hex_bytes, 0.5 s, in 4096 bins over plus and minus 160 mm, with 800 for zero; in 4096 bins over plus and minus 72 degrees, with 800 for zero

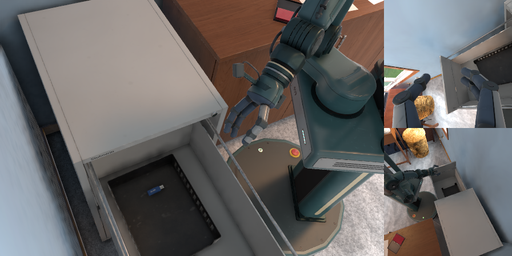R 159 557 375, -49 57 -66, -25 64 73, 53, tips 0 -39 122, 10 29 123, -10 29 123. Camera 1134, 10 82 56, 99 -12 0

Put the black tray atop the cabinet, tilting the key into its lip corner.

63FC49AF75ED726AB8C188008CF7DA80077B7DA80077B7DA
